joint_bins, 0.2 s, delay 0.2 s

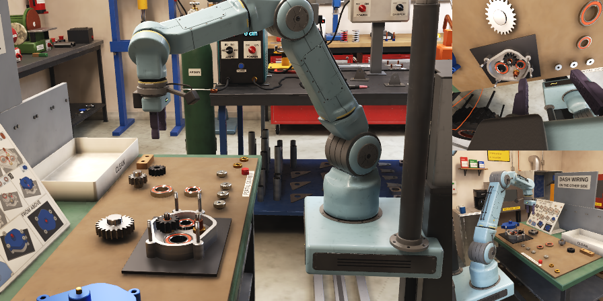R joints -34 24 -7 80 -24 89 0, 519 257 238, 1 0 -100, 1 -100 0, 62. Torso joints 468. Base. Camera 208 1418 563, 13 -95 -30, -99 -12 -3

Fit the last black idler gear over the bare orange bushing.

143 129 126 138 135 114 114 221 128 128 128 128
